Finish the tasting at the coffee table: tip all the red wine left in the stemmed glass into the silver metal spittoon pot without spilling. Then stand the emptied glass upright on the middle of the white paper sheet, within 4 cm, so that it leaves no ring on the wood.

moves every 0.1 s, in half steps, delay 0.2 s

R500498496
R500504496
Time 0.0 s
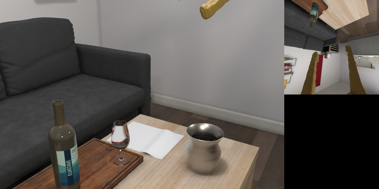C522 R522508386415550483533526409096e696412358

R500514496e471506495
R499528497e473524496
R499542497e471534495
R500550496e465532498
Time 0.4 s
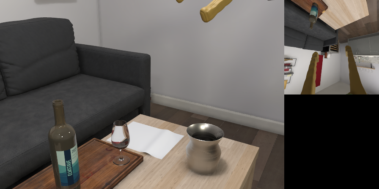C522 R522511386415550483533525409096e696413358

R500550496e465532498
R502546496e470534498
R502540496e473534496
R500536496e475534497
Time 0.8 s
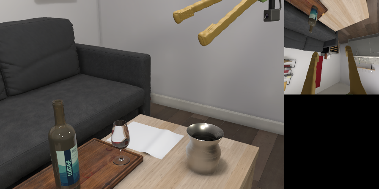C522 R522522386415550483533525409096e694421359

R499538497e473534496
R500542496e472534498
R500542496e472534498
R500536496e478536496
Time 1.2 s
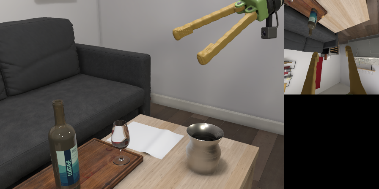C522 R522531386415550483533525409096e694431359

R499526497e486538493
R501512498e483520494
hold
hold
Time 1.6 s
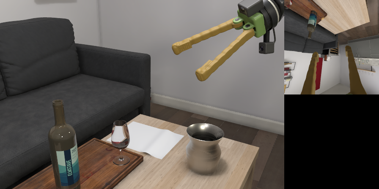C522 R522538386415550483533525409096e695440358

hold
hold
R505506507505498498500
R513512524511496496500
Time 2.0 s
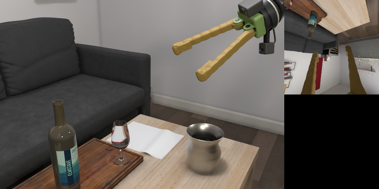C522 R522538386415550483533525409096e696441358

R523520549517492493500
R531528569523488489500
R535536584528486489500
R535540593530486488500
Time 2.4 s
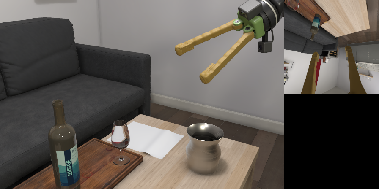C522 R526541394418554484538533414096e694441356

R534542599531484486500
R532544598529484485500
R530548597528484485500
R528550596528484485500
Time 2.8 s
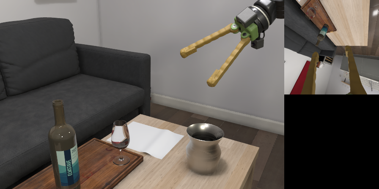C522 R533550415424564487551546428096e683438353

R527554594529484483500
R527558591529482481500
R525564590528482480500
R522568587526482479500
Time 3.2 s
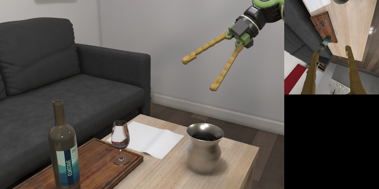C522 R539561436433573491565553445096e667435360

R519570579527480477500
R515568570529480477500
R507566559528480476500
R500562549527480477500
